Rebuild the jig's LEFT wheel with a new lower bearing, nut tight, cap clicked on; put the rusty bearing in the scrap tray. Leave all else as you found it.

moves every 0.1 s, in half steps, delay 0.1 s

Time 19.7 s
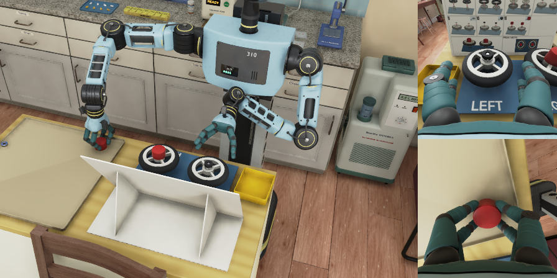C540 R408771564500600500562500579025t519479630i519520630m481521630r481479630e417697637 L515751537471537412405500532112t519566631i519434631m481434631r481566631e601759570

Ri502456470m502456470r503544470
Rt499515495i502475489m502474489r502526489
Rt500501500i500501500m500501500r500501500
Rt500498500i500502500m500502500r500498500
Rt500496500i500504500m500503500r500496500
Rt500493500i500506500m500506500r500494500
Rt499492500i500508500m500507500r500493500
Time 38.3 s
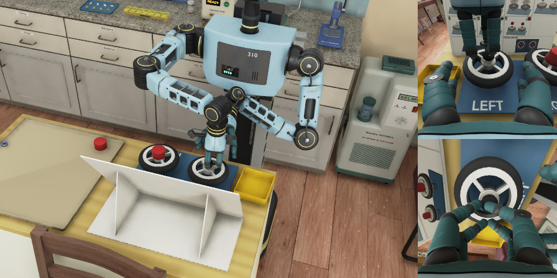C540 R514751520499600500502500600003t519484631i519503624m481508628r481493628e456696568 L516751537471537412405500532112t519566631i519434631m481434631r481566631e600760570

R487510525500346500500i500509506m500504502r500495502
R483510522502346499500t499502500i500510506m500504502
R481508519503346501500m500503501
R478510514503346501500
R476510510503346501500i500511506m500502500r500498501
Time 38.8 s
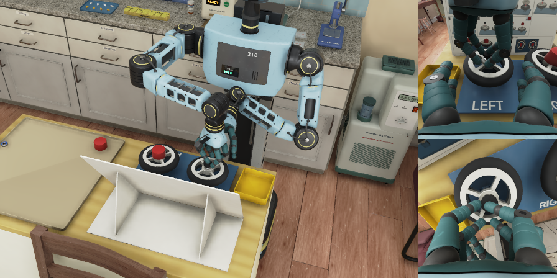C540 R512751524499600499415500552004t519483631i519503625m481513630r481489630e452696570 L516751537471537412405500532112t519566631i519434631m481434631r481566631e600760570

R474510504503346501500
R474510500503346501500t500502499
R475508494503348501500m500501500
R476508489503348501500i500512506r500499500
R479508485503348501500
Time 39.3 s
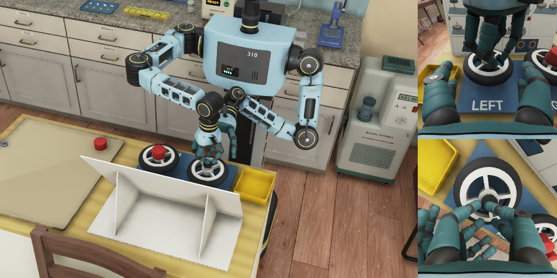C540 R508751524500600499412499453004t519483631i519503625m481514630r481487631e449696572 L516751537471537412405500532112t519566631i519434631m481434631r481566631e600760570

R484508482501346502500i500511506
R487508480501346502500t500504499i500508505m500497499r500503499
R493508478501350502500t500505498i500506504m500495498r500505498
R497508481501368502500r500505498
R501508483501392502500
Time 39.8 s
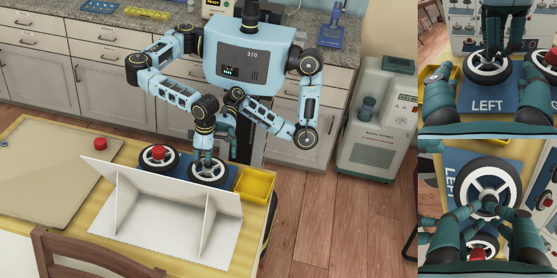C540 R505751520500600499495499400003t519484631i519503625m481512629r481489630e448696572 L516751537471537412405500532112t519566631i519434631m481434631r481566631e600760570

R503508489501428502500m500499500
Rt499505499m500499500
Rt499506499i500504504m500498500r500502500
hold
Rt500505499i500505504m500499500r500501500
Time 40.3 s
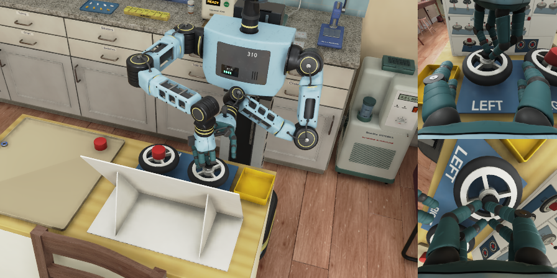C540 R505751518501600500534499406003t519484631i519504625m481509629r481492629e450696572 L516751537471537412405500532112t519566631i519434631m481434631r481566631e600760570

Rt500503499i500507505m500502501r500498501
R500500500500500500500m500503501r500497501
hold
Ri500507504
hold
R501500502500500500500t499504499i500506503m500499500r500501500
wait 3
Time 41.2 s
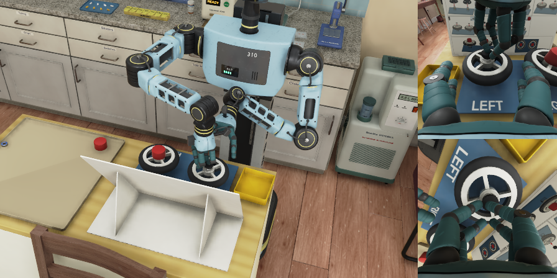C540 R505750518502600500535499406003t518485631i519505627m481511629r481491629e449696572 L516751537471537412405500532112t519566631i519434631m481434631r481566631e600760570

hold
R502506499499500503500t500502499i500506503m500501500r500499500
R502510499500504504500t500497500i500512504m500507501r500493501
R502512503500526504500t500491500i500518504m500513501r500486501
R500512507499554503500t500490500i500521505m500514501r500485501
R500510514499590503500i500525506m500510501r500489501
R500508519498620501500i500528507
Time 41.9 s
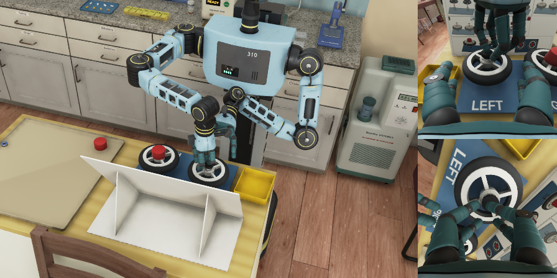C540 R505751519500600500524500403011t518478631i519506625m481520630r481481631e450696572 L516751538471537412405500532112t519566631i519434631m481434631r481566631e600760570

R505508518500640500500i500531507
R506508517500650500500i500535507
R509510514501654502500i500537507
R509510511501656502500i500540507
R513510506503656501500i500543506
